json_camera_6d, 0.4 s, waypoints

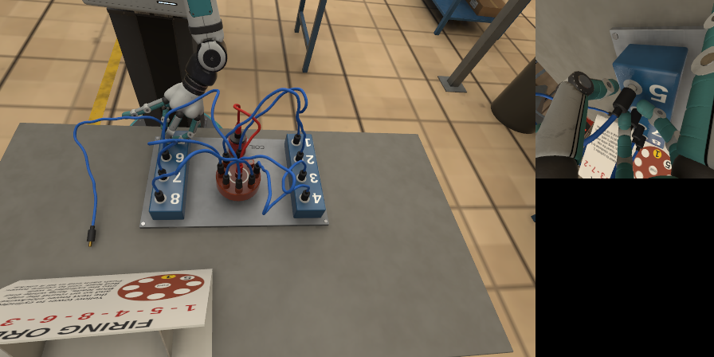R -275 -128 815, -57 67 47, 54 74 -40, 33, tips 0 -25 146, 113 -37 129, 14 20 146, -15 20 147, -109 -35 133. Base. Camera 1537, 12 -53 -84
{"arm": {"position": [-0.275, -0.128, 0.815], "rotation": [0.619, -0.028, 0.785, 0.539, 0.741, -0.399], "gripper": 0.033, "thumb": [0.000, -0.025, 0.146], "index": [0.113, -0.037, 0.129], "middle": [0.014, 0.020, 0.146], "ring": [-0.015, 0.020, 0.147], "little": [-0.109, -0.035, 0.133]}, "base": [0.000, 0.000, 0.000]}

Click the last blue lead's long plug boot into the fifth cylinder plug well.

{"arm": {"position": [-0.276, -0.128, 0.814], "rotation": [0.657, -0.076, 0.750, 0.539, 0.743, -0.397], "gripper": 0.034, "thumb": [0.000, -0.026, 0.146], "index": [0.113, -0.037, 0.129], "middle": [0.014, 0.020, 0.146], "ring": [-0.015, 0.020, 0.147], "little": [-0.112, -0.036, 0.129]}, "base": [0.000, 0.000, 0.000]}
